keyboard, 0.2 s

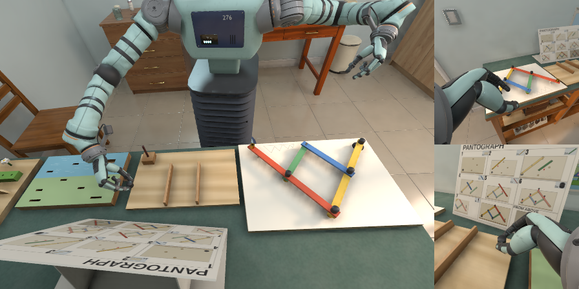R -301 507 300, 68 73 -4, -6 0 -100, 6, tips 13 26 104, 13 52 105, 5 37 57. L 407 350 583, -64 77 -6, -9 0 100, 16, tips 13 -20 105, 13 -60 106, 5 -37 62. Base. Camera 1380, -5 75 66, 100 7 0

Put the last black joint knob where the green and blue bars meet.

R> r1 x6 thumb 0 -2 1 index -1 2 1
